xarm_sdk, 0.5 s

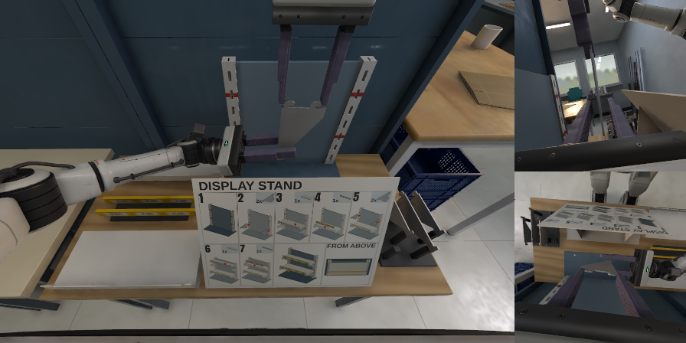R 498 -87 384, 0 -1 -100, 7 100 -1, 69. L 497 -79 257, -8 -98 18, -100 7 -6, 34. Base. Head 0 51. Camera 146 0 592, 63 0 -78, 0 -100 0
right.set_servo_cartesian([498.4, -87.4, 384.0, -179.7, 0.3, 176.2])
right.set_gripper_position(457)
left.set_servo_cartesian([497.4, -78.8, 256.8, -19.0, -78.8, 104.5])
left.set_gripper_position(227)
base.move(0.0, 0.0, 0.0)
head.move(-0.1, 51.0)

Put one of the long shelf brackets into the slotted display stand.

right.set_servo_cartesian([498.2, -87.4, 384.7, -179.7, 0.3, 176.2])
right.set_gripper_position(434)
left.set_servo_cartesian([497.5, -78.3, 256.8, -19.1, -78.8, 104.6])
left.set_gripper_position(9)
head.move(-0.2, 50.9)
